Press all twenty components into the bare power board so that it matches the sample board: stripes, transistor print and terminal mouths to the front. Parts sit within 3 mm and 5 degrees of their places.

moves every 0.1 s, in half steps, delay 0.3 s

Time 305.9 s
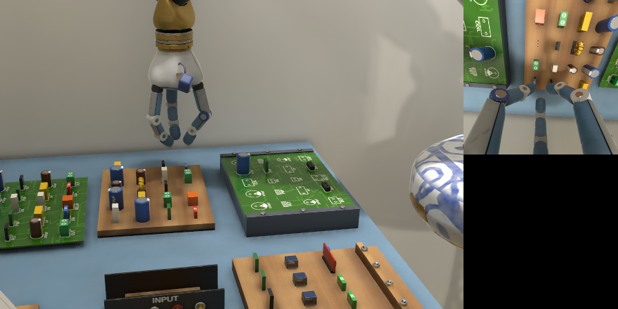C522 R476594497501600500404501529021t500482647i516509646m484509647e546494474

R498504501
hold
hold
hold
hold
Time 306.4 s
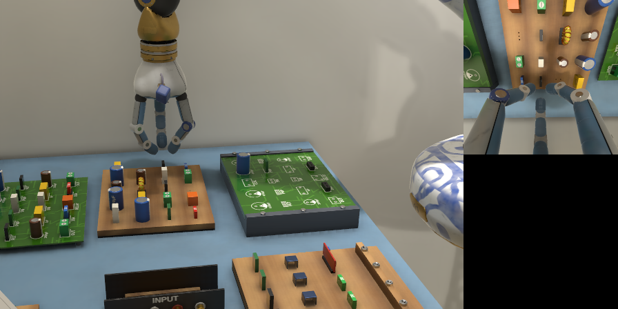C522 R471598499500600500407500536021t500482647i516509646m484509647e541501475

hold
R500500500t500501500m501500500
R500502500t500505498i495497498m506497497
R500506500t500502500i499499500m502499500
R500512500t500503499i497498499m503498499
R500520500t500507497i491495496m509495496
R500526500t500501500i499500500m501500500
R500526500t500504498i495497497m505497497
R501520502t500497502i503502503m497502503
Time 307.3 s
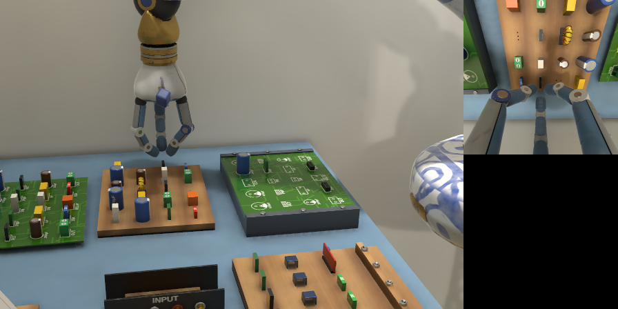C522 R471600499500600500407500536013t500485646i513507645m488507645e541501475

R501512502t500501502i500500503m500500503
R500506500m495503503
Rt500504501i497498501
Rt500505500i495497500
Rt500501499i498499499m501499499
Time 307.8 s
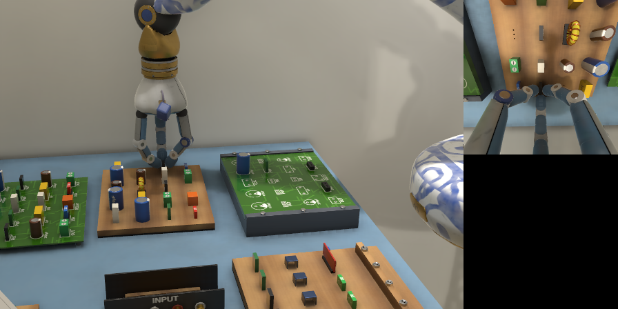C522 R471605499500600500407500536008t500487646i510506646m490506646e539504475

R500502500t500506496i492495494m509494495
Rt500511493i485491489m516491491
Rt500515492i482488487m518490489
Rt500512494i486490490m512493493
Rt500509495i489491492m508495495
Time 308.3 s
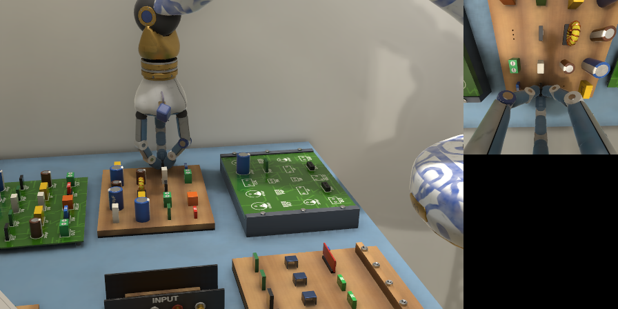C522 R471605499500600500407500536003t500491646i507505646m491505645e539504475

hold
Rm509495495
R502496499
R504476498
R509454495
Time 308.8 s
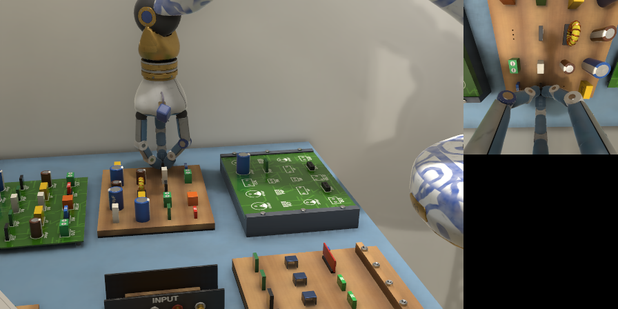C522 R471605499500600500407500536002t500491646i507505646m492504644e539504475

R530438479498500501500
R555440458
R581458435497498499500t500510495i489489492
R599482423t500512493i487488490m512494493
R607496416498498496500t500513493i485487489m513493492
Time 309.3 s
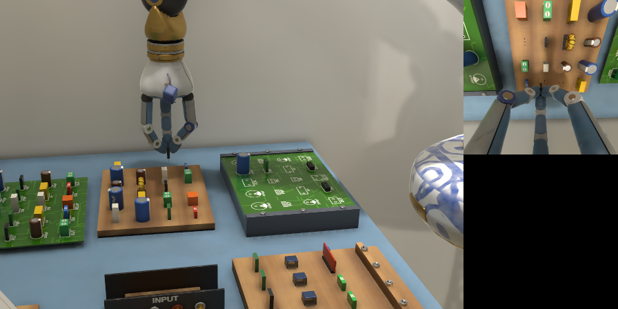C522 R475596496499600499407500536002t500491646i507505646m492504645e543498474

R608500415496498497500t500514492i484487488m514492491
R608502415
R608506418496498497500
R593518428
R574530443498500496500
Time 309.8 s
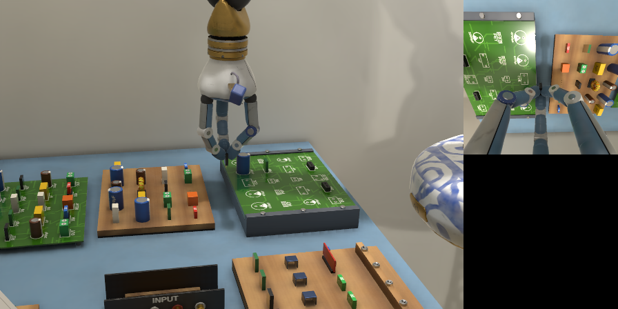C522 R501592475499600498406500535001t500491646i508504646m493504644e562479465

R544526464498500496500
R521516484
R507508496t501510495i490489492m508496496
hold
hold
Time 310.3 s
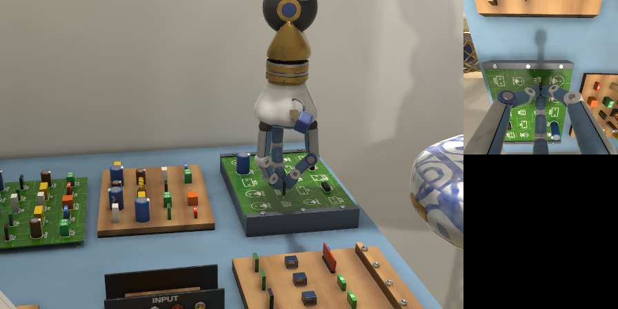C522 R520597461500600496406501534001t500491646i508504646m493504644e574473461

Rt501510494
hold
hold
hold
hold
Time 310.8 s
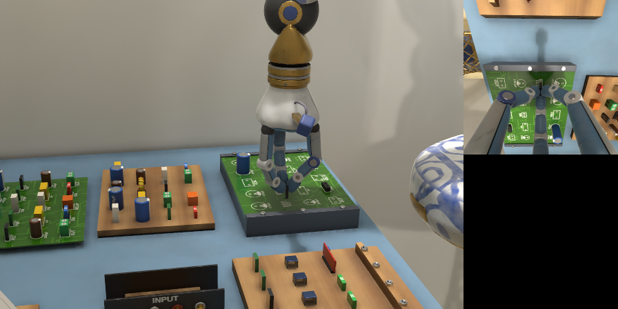C522 R521598461501600496406502534002t500491646i508504646m493504645e574473461

hold
R498500501497500499500t501511494m507496495
R499502503495498498500
R499506503495498498500
R501508502
R500508500t501511494m506496496
R501510502
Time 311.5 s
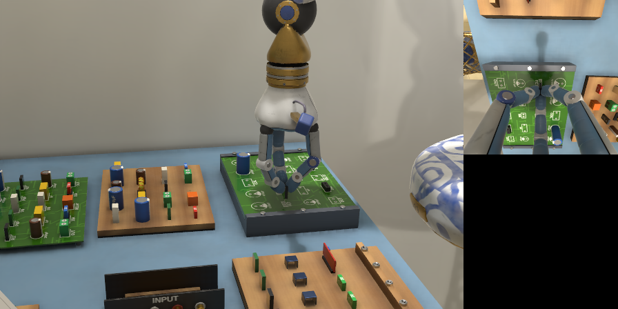C522 R520598461501600493406503533002t500490646i508504646m493504644e573473462

R501510502
R500510500t501513493i488488491m508495495
R500508500t501514492i487487489m510494494
Rt501515492i485486488m512493493
Rt501515492
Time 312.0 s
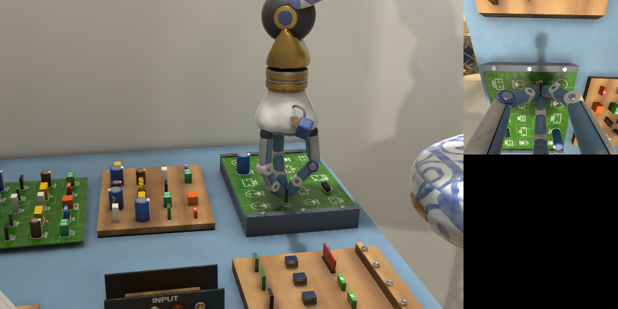C522 R520600461501600493406504533002t500491646i508504646m492504644e571474462

Rt501514492i486486489
Rt501514492
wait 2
R500508500
R500512500t501514492m511493493
R500514500t501514492
R502514499t501514492
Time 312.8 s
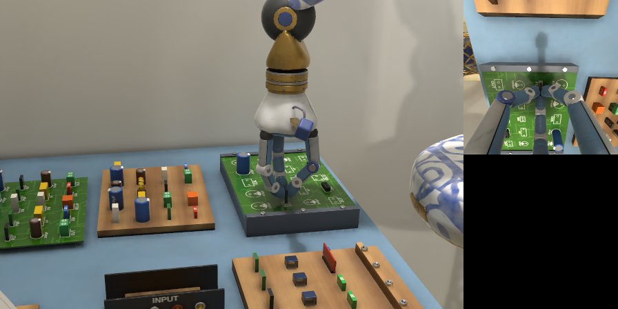C522 R520600461501600493406504533001t500491646i508504645m493504644e571474462

Rt501514492
R500510500t501514492
R500510500t501514492m510494494
Rt501514492
Rt501514492
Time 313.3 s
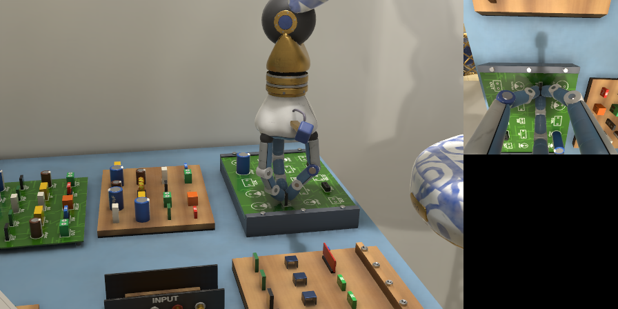C522 R520601461501600493406504533001t500491645i508504645m493503644e570475462

Rt501514492i486486489
Rt502514492
Rt502514492
Rt501511494i489490492m507495496
R500506500t500504499i496496498m503498499
R500504500t500499500i501500500m499500500
R500502500t500499500i501500500m499501500
R501498502t500499500i501501500m498501500
R501482502t500499500i501501500
R497468499t500499499m498501500
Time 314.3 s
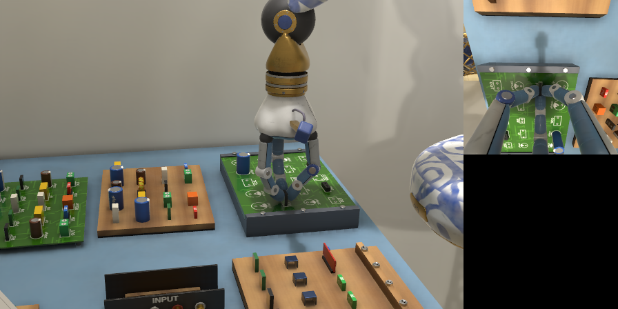C522 R520601461501600493406504533004t500489646i509504646m492504644e570475462

R480466497501494502500t500492500i507504500m493505501
R456476495501488502500t500491500i508505500m492505501
R422488491503480501500t500493501m493505502
R397498486504472503500i504503501
R382502485504468503500m498502501
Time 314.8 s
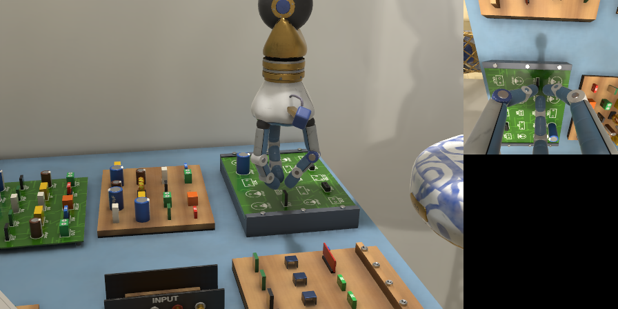C522 R518595461501600493405503531014t500484646i513507646m487507645e573473463

R380500486505468504500t500499500e429558480
R380500486505468504500m499500500
R384502484505468504500
R397508488505472504500
R417514491504478503500
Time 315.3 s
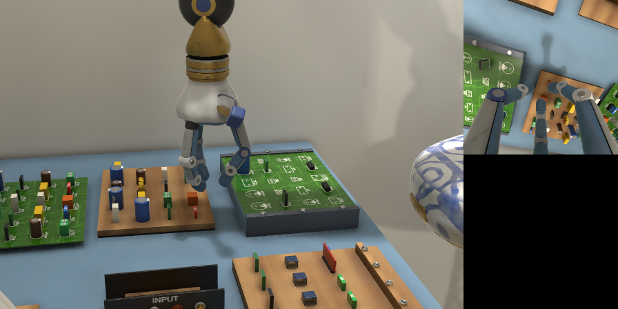C522 R489595458501600497400502505026t500479647i518511647m482511646e558484459

R450514493502486504500
R477510496
R495504498499498503500
hold
hold
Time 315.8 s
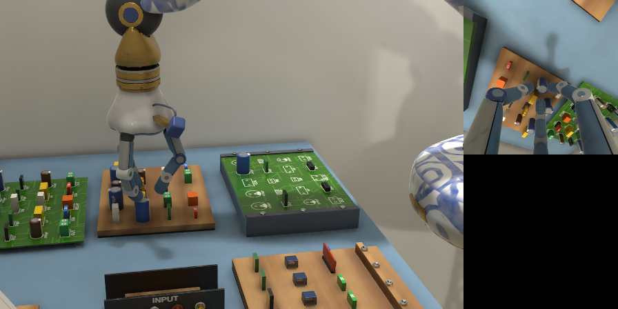C522 R469597455501600500401501485027t500478646i518511647m482510646e543501458

hold
hold
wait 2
R498506501
R498514501
R498520501
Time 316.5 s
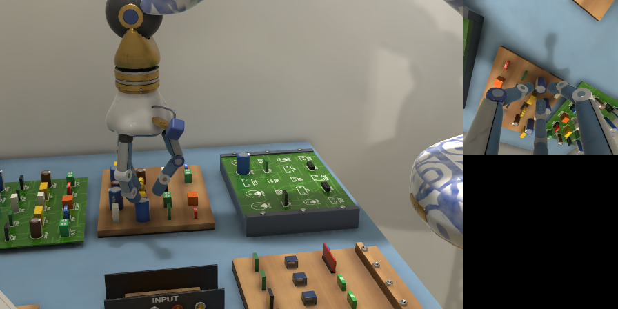C522 R468598455500600500401500485027t500478646i518511647m482510646e543501458

R500520500t500502500i497498500m502499500
R500516500t500505500i495497500m504498500
R500510500
R500504500t500505500i496498499m504498500
R500502500t500503498i495497497m504498498
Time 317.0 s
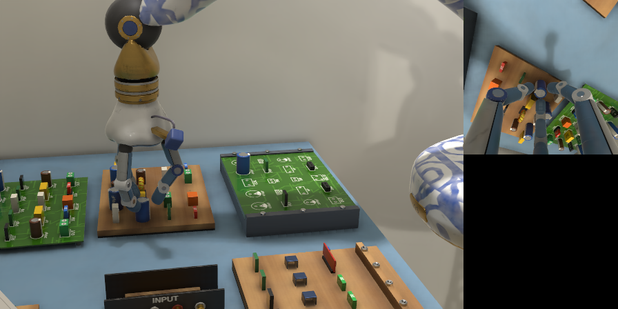C522 R468602455500600500401500485024t500480646i517510647m482510646e541503458

Rt500510495i486492492m513492493
Rt500516491i479487486m521488486
Rt500518491i477487485m522487485
hold
Rt500517491
hold
